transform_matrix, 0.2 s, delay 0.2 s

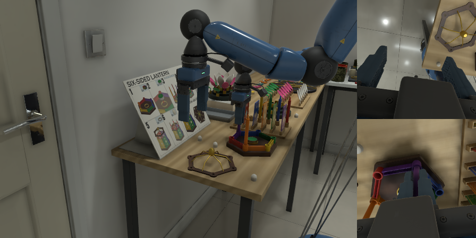R 481 17 83, 1 0 -100, 0 -100 0, 11. L 479 417 236, 0 0 -100, 0 -100 0, 94. Base. Camera 125 1092 489, 48 -81 -34, -86 -51 0
right matrix: 1.000 -0.002 0.012 0.481 -0.002 -1.000 -0.003 0.017 0.012 0.003 -1.000 0.083; gripper: 0.011
left matrix: 1.000 0.000 0.003 0.479 0.000 -1.000 0.000 0.417 0.003 0.000 -1.000 0.236; gripper: 0.094
base: 0.000 0.000 0.000

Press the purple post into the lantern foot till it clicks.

right matrix: 1.000 -0.001 0.000 0.479 -0.001 -1.000 0.002 0.016 0.000 -0.002 -1.000 0.067; gripper: 0.030
left matrix: 1.000 0.000 0.000 0.483 0.000 -1.000 0.000 0.417 0.000 0.000 -1.000 0.235
